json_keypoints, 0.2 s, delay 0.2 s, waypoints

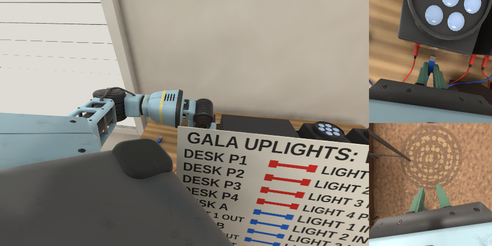R 328 -614 197, 29 -15 -95, -47 -88 0, 30. L 495 390 82, 20 18 -96, 68 -73 0, 14. Base. Head 52 40. Camera 149 67 578, 47 60 -64, 79 -62 0
{"right": {"points": [293.0, -595.7, 310.3, 339.4, -591.9, 196.9, 315.8, -635.8, 196.7]}, "left": {"points": [471.3, 367.7, 197.2, 506.3, 377.1, 81.5, 483.2, 401.9, 81.5]}, "base": [0.0, 0.0, 0.000], "head": [0.908, 0.698]}

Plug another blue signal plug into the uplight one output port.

{"right": {"points": [293.1, -595.9, 310.1, 339.6, -592.0, 196.7, 316.0, -635.9, 196.5]}, "left": {"points": [481.6, 360.2, 190.5, 511.8, 374.6, 74.8, 498.2, 389.2, 74.8]}, "base": [0.0, 0.1, 0.000]}
